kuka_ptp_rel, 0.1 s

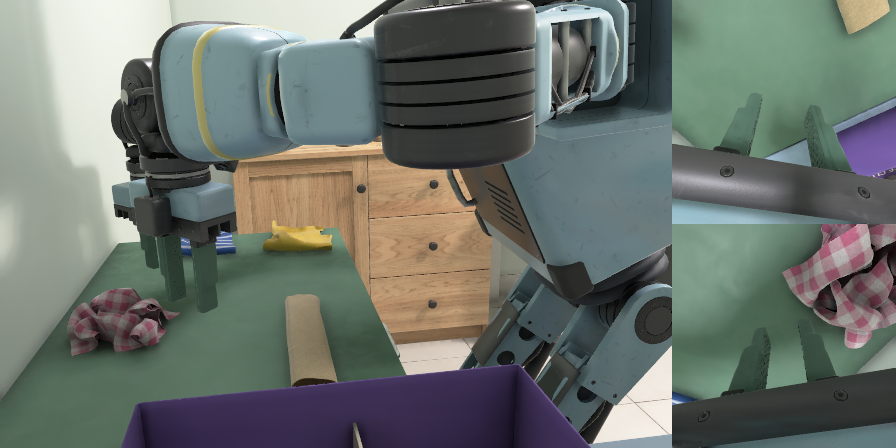R joints 106 5 -89 63 81 -86 -75, 575 -4 864, 0 0 -100, 73 69 0, 28. L joints 111 54 -89 106 86 -88 -82, 493 278 914, 1 0 -100, -72 70 -1, 41. Torso joints 417. Base. Camera 396 865 1153, -10 -95 -28, -99 11 -4

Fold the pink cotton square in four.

R: PTP_REL {A1 -0.27, A2 -1.03, A3 0.23, A4 -1.04, A5 -0.34, A6 -0.06, A7 4.10}
R: GRIP(31.0)
